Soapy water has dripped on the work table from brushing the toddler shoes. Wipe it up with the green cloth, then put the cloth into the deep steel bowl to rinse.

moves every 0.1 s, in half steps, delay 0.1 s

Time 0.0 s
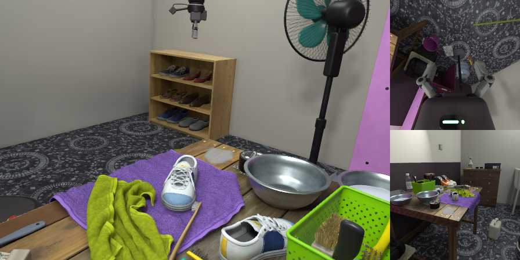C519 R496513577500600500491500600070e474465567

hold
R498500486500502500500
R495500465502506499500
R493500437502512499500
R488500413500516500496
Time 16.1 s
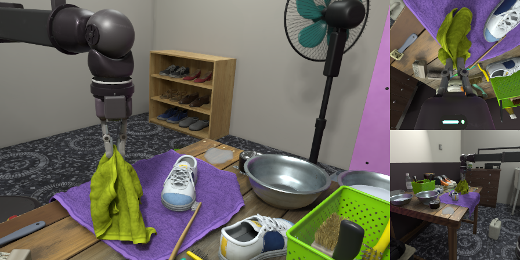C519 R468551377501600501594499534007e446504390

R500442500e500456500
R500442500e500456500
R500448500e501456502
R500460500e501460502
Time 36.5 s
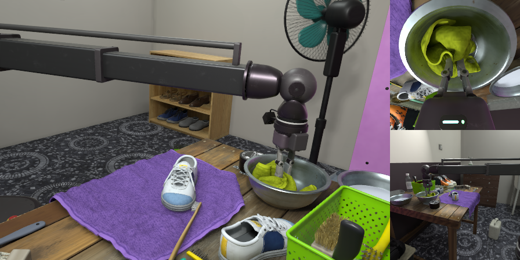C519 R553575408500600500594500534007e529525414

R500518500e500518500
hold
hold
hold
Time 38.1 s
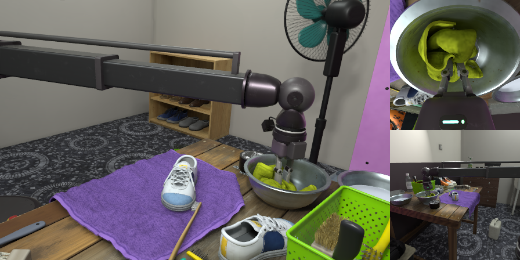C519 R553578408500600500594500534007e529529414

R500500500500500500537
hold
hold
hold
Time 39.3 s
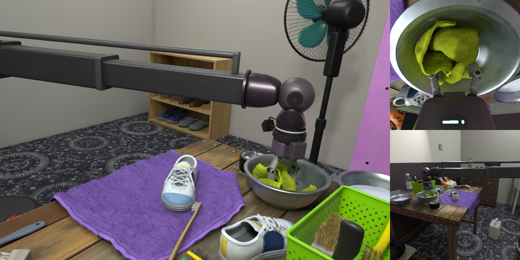C519 R553578408500600500594500534044e529530414

hold
R500492500e500492500
R500478500e500478500
R500462500e500464500
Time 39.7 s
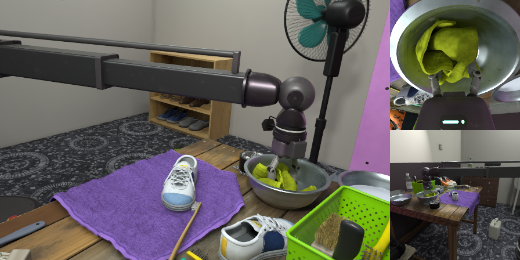C519 R553577408500600500594500534044e529529414

R500450500e500456500
R500442500e500454500
R500442500e500454500
R500442500e500456500
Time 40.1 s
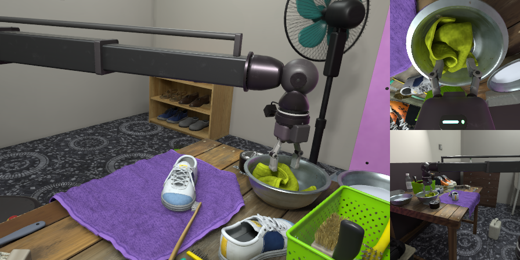C519 R553568408500600500594500534044e529520414

R500440500e500456500
R500442500e500456500
R500442500e500456500
R498444501e500456500
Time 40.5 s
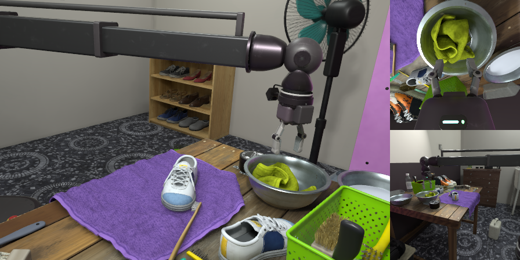C519 R553558408500600500594500534044e529510414

R498450501e500456500
R500462500e501462502
hold
R500496500
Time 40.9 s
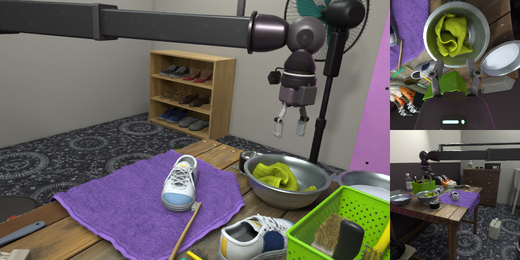C519 R553549408500600500594500534044e529501414

hold
R500500500
hold
hold
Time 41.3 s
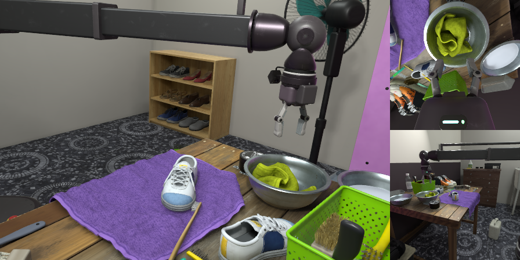C519 R553549408500600500594500534044e529500414

hold
hold
hold
hold
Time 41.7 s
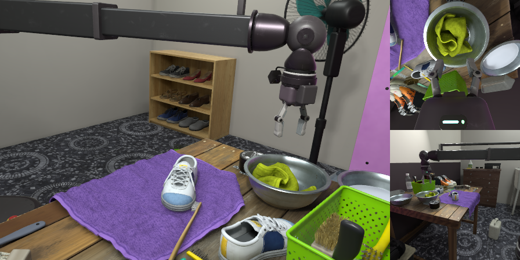C519 R553549408500600500594500534044e529500414

hold
hold
hold
hold
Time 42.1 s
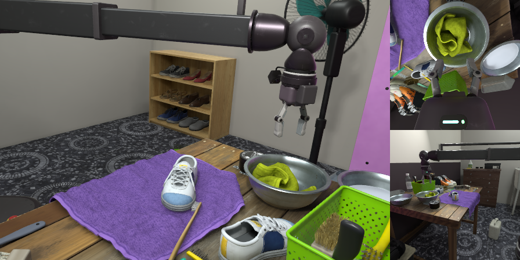C519 R553549408500600500594500534044e529500414

hold
hold
hold
hold
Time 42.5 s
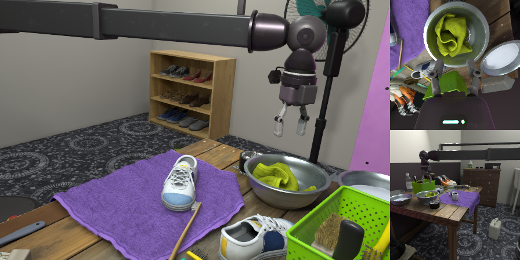C519 R553549408500600500594500534044e529500414

hold
hold
hold
hold
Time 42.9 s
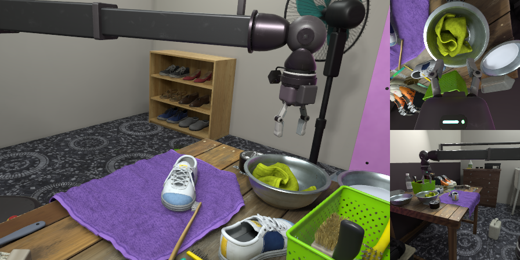C519 R553549408500600500594500534044e529500414

hold
hold
hold
hold
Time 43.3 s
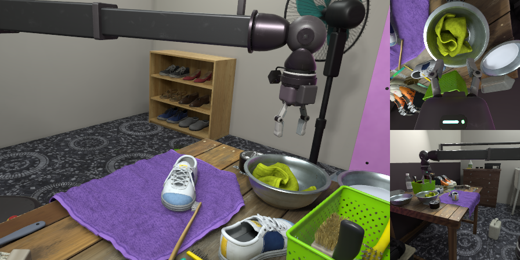C519 R553549408500600500594500534044e529500414

hold
hold
hold
hold
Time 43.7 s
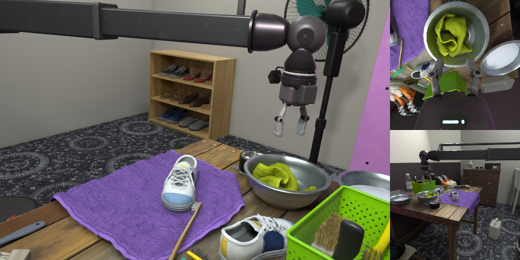C519 R553549408500600500594500534044e529500414

hold
hold
hold
hold
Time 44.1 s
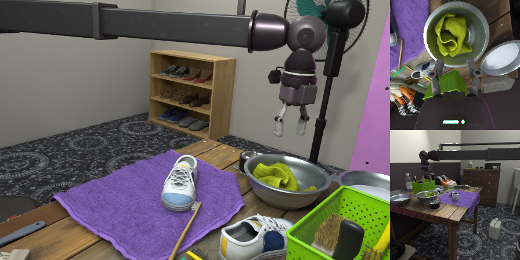C519 R553549408500600500594500534044e529500414

done
